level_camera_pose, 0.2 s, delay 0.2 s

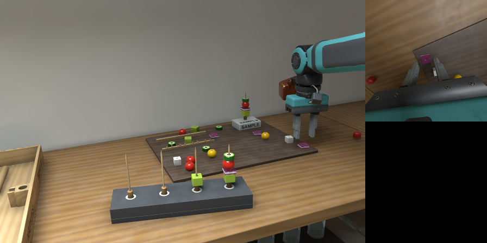R 353 364 906, 0 100 0, -99 0 -15, 39. Base. Camera 419, -2 32 95, 100 5 0
R588591477500600500401500485039 B500500500

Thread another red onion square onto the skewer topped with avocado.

R588595477
